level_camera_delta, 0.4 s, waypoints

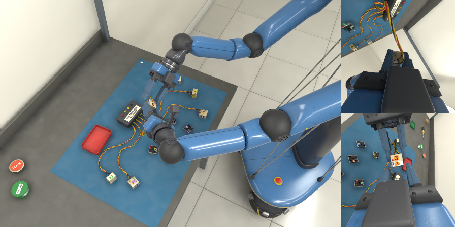R -63 843 625, -49 53 -69, -73 -68 -1, 43. L -63 842 581, -33 34 88, -73 -68 -1, 29. Camera 1011, 1 83 56, 100 -1 0

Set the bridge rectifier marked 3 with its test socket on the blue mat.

R519473537 L501503501496504505471
